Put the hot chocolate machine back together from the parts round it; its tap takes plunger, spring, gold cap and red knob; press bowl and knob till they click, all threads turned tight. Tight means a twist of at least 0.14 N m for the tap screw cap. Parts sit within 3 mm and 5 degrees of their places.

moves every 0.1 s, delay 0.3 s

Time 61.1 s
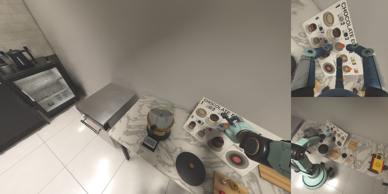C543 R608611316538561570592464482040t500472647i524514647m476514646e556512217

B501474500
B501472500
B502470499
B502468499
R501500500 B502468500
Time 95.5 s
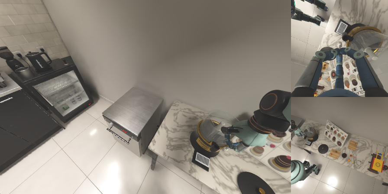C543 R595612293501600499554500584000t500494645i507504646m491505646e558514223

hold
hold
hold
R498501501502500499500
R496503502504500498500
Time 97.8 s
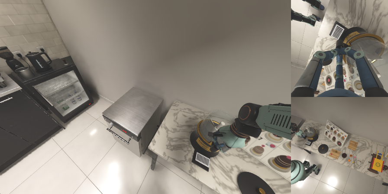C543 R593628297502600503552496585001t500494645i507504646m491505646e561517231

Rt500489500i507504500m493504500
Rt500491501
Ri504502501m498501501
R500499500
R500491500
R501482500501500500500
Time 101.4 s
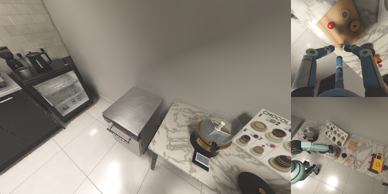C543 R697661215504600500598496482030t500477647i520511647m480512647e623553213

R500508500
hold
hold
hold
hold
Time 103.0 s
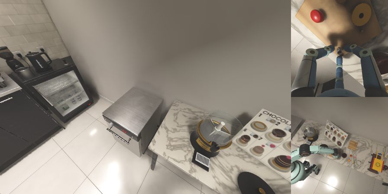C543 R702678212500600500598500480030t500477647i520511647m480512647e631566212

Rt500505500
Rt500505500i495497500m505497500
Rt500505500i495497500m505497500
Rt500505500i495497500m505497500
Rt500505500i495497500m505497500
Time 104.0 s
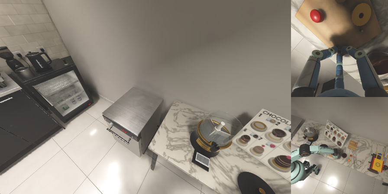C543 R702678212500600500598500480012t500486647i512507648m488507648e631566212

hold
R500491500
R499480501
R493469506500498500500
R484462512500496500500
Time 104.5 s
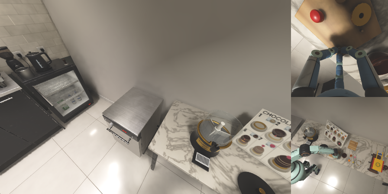C543 R702677212500600500598500480009t500487646i511506647m489506646e630565212

R472462520500493500500
R462467527500490501500
R457470531500488501500
R456472532500487501500
R455472533500485501500
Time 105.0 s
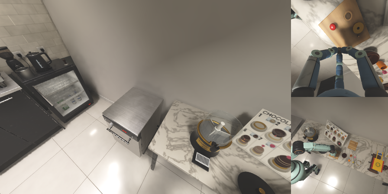C543 R693660219501600500599499488009t500487646i511506647m489506646e622552215

R455472533500484501500
R455472533500483501500
R455473533500483501500
R454473534500482501500
R455475534500482501500
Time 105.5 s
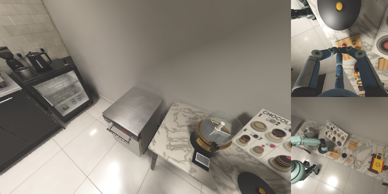C543 R666643239501600500598499518009t500487646i511506647m489506646e597529224

R454477534500481501500
R454479534500482501500
R453480535501482501500i487491492
R453482535501482502500
R452483536500483502500
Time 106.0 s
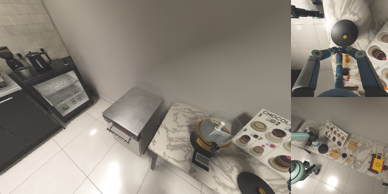C543 R641629258501600500586499550009t500487646i511506647m489506646e576519225

R452484536500484501500
R451485536500485501500
R451485537500486501500
R454486537501488501500
R458489536501490501500
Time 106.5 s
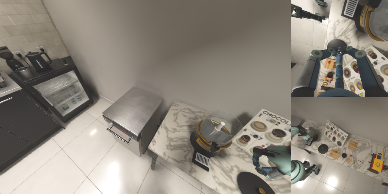C543 R618621275501600500569500573009t500487646i511506647m490506646e564515223

R466493533500492501500
R476498529500494501500
R489504521
R498507514
R501505507
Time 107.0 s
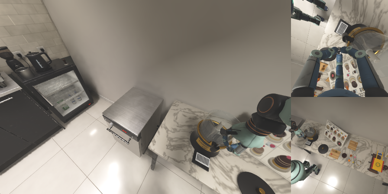C543 R594615295500600499553500585009t500487646i511506647m490506646e559515226

hold
hold
R500500500
hold
hold
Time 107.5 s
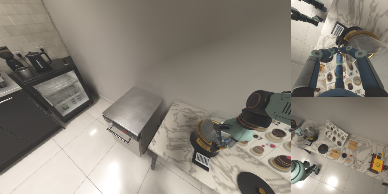C543 R594617299500600500552500585009t500487646i511506647m490506646e560516229

R500502500
R500504499m512493493
R500508499
R500512500
R500515500
R500516500
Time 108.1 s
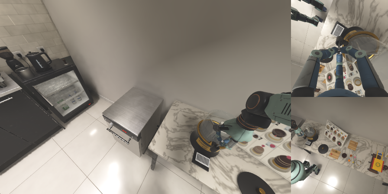C543 R594619298500600500552500585009t500487646i511506647m489506646e561516229

R500516500
R500515500
R500513499
R500509500
R500504500
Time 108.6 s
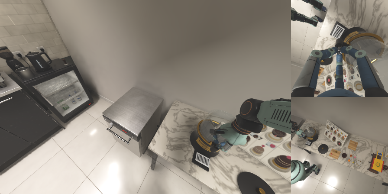C543 R594628298500600500552500585009t500487646i511506647m489506646e563518233

hold
hold
Rt500505498i493496496m506497497
Rt500501500i499500500m501500500
Rt500498500i502501500m498501500
Rt500496500i504502500m497502500
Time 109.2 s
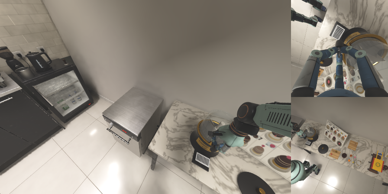C543 R594630298500600500552500585010t500487646i511506647m489506646e563518234

Rt500493499i506503499m494503499
Ri506504500m494503500
Rt500497500i503503500m496502500
Ri501501500
R500495500
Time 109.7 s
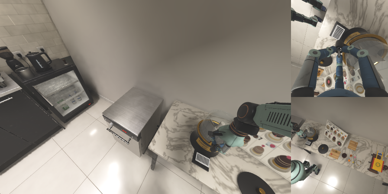C543 R594630298500600500552500585020t500481646i516508647m485509646e563518234

R500486500
R503476498503501498500
R509466494508503496500
R521470485514507492500t500488500i510506500m489506500
R537485476521513487500t500486500i512507500m487508500
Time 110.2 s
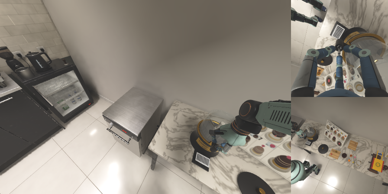C543 R594624298501600502553498585025t500479646i518510647m482510647e561516230

R545497472524516484500
R545502472524515482500t500494500m494504500
R544504473522515481500i503502500
R544504472519515481500
R547505471516515482500
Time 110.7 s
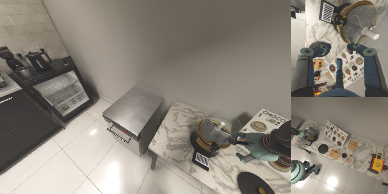C543 R614616287528589535563456563052t500466646i529517647m470517647e551511211

R551508469514515483500
R555512468510516487500
R555516468506516491500
R553521470501515497500
R552525471498515503500
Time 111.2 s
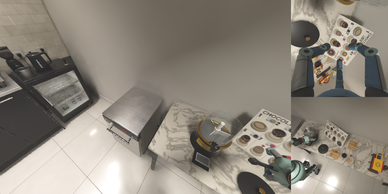C543 R638618274561565545558425531054t500465647i530518647m470518647e552511212

R551529473496514509500
R550533474494514516500
R548533476493513521500
R545532477492512524500
R542530477493510525500
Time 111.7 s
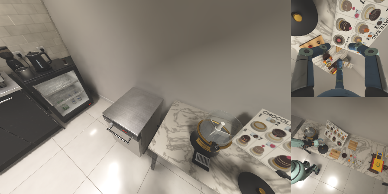C543 R666631257567569526568428516054t500465647i530518647m470518647e573517222

R538526478494509524500
R535525481495508523500
R533525483496507521500
R530525485497505519500
R527525486498504516500
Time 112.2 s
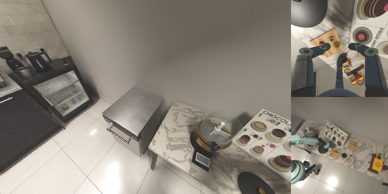C543 R690649244529596505596471505054t500465647i530518647m470518647e605536226

R523525488499504512500
R519527489499503508500
R513525493500501504500
R506520497
R502513500
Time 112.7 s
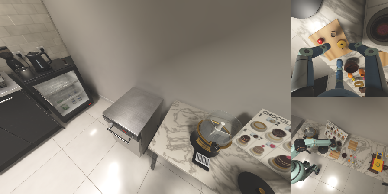C543 R702662237502600500600498498054t500465647i530518647m470518647e623557224

hold
hold
hold
hold
hold
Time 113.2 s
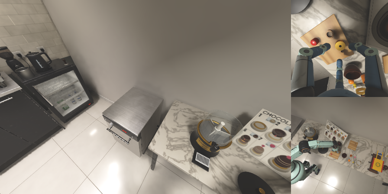C543 R704670236500600500600500498054t500465647i530518647m470518647e629567223

R502506500
R503513501
R502518501
R501519501499500500500
R500517500
R500511500
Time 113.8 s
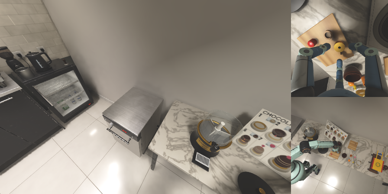C543 R705674236500600500600500498054t500465647i530518647m470518647e630570223

R500506500
hold
hold
Rt500505500i496497500m504498500
hold
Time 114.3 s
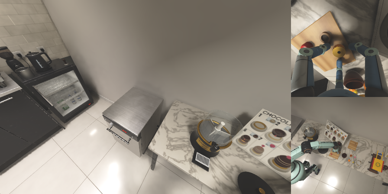C543 R706679236500600499600500498055t500465647i530518647m469517646e631574224

Rt500505500i496497500m500501500
Rt500505500i495498500
Rt500505500i495498500
Rt500505500i495498500
Rt500505500i496497500
Rt500505500i496497500m500501500
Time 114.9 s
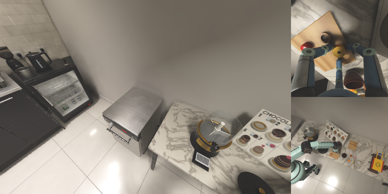C543 R706680236500600499600500498047t500471647i526515647m469517646e631574224

Rt500505500i496497500
Rt500501499i499499499m501501500
Rt500506497i492495496m510496498
Rt500511495i484491492m518491495
Ri487492494m515492496
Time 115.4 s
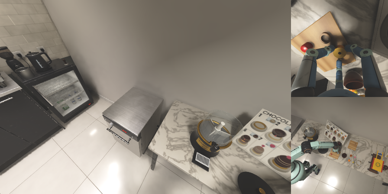C543 R705680236500600499600500498040t500477647i521512647m468517646e631574224

Rt500508497i489494495m513493496
Rt500508497i490496496
hold
hold
R499492500
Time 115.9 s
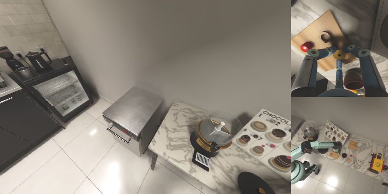C543 R705680236500600499600500498029t500482645i515508644m472515646e631574224

R497482501
R487471503500498500500
R476464506500495500500
R465462509500492500500t500508496i489495494m513491495
R457463510500490501500t500510495i487494493m515490494
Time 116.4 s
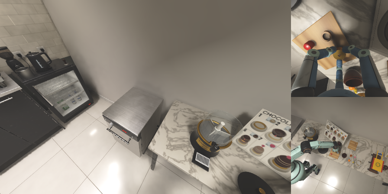C543 R704674236500600500600500498029t500482645i515508645m472516646e628567224

R452465511500488501500t500511495i485493492m517488493
R451467511500487501500t500512494i484493491m519488492
R451467512500485501500i485494492
R451467512500484501500
R450468512500483501500
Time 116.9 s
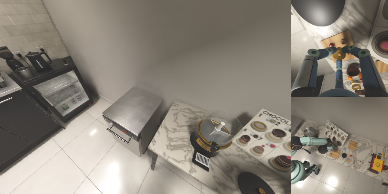C543 R682655242501600500599499516028t500483645i514508644m472515646e610541226

R451469513500483502500
R450469516500482502500
R451472518500482501500
R451475522500482501500
R450477526500481501500
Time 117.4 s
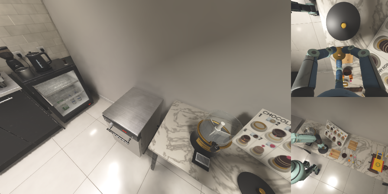C543 R655637249501600500589499545028t500483645i514508644m471515646e586523225

R452480530500482501500
R453484533500483501500
R453487535500483501500
R454488537500484501500
R455489538500485501500
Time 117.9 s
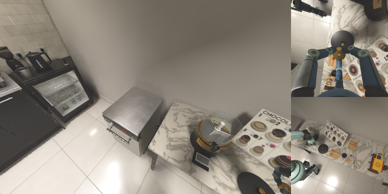C543 R631625261501600500571499570028t500483645i514508644m471515646e568516223

R455490539500486501500
R457491539500488501500
R461493538501490501500
R469497534501492501500
R479501529500495501500
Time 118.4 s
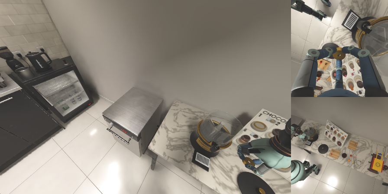C543 R604619282501600499546500589028t500483645i514508644m471515646e559514222

R490505522i486495493
R499508514501499501500t500509496i489497495m517490493
R502506506t500507497i492499497m514492495
R501501502i492498497
hold
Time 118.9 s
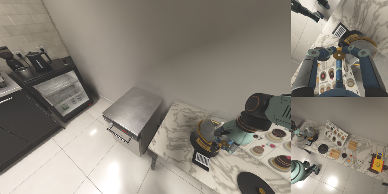C543 R592618297500600499537501593028t500483645i514508644m471515646e559515227

Ri491497496
hold
hold
R500501499
R499502498
R498503499
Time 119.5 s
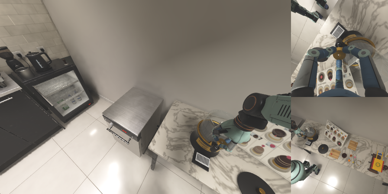C543 R592620298500600500537500593029t500483645i515509645m471515646e560516229

R499504500
R500505500
R500506500
R500506499
R500506499
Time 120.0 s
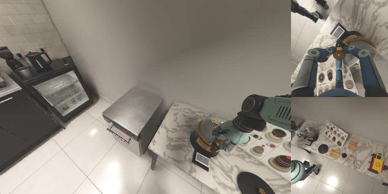C543 R592621298500600500537500593029t500483645i515509645m471515646e560516229

R500505500
R500505501
R500505500
R500505500
R500505500
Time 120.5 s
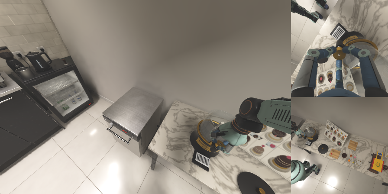C543 R592624298500600500537500593029t500483645i515509645m471515646e561516230

R500506500
R500506500
R500506500
R500505499
R500505500
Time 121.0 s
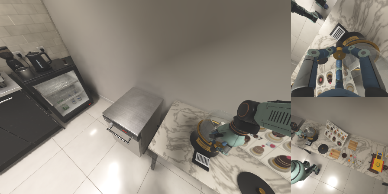C543 R592628298500600500537500593029t500483645i515509645m471515646e562517232

R500505500
R500505500
R500504500
Rt499508496i490496495m515491494
R500500500t499510495i487494493m517490493
